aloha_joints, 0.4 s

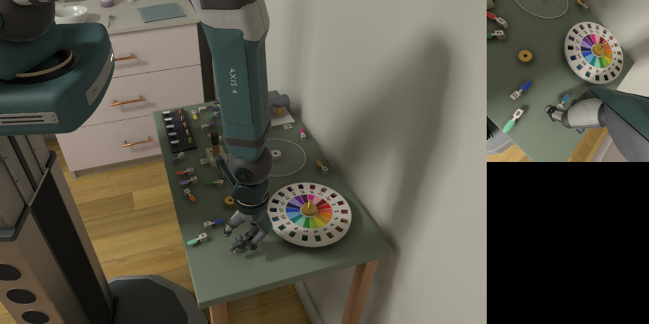R joints 21 63 112 5 -39, 382 -133 841, -57 -19 -80, 76 25 -60, 0, tips 56 46 116, 20 48 121, 6 33 82. Torso joints 824. Base. Camera 393 -664 1517, 2 77 -64, 100 -4 -2
[0.364, 1.106, 1.961, 0.079, -0.685, 0.00, 0.056, 0.046, 0.116, 0.020, 0.048, 0.121, 0.006, 0.033, 0.082, 0.824, 0.000, 0.000, 0.000]

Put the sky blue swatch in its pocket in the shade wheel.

[0.363, 1.129, 1.947, 0.064, -0.689, 0.00, 0.056, 0.046, 0.116, 0.021, 0.048, 0.121, 0.006, 0.033, 0.082, 0.824, 0.000, 0.000, 0.000]
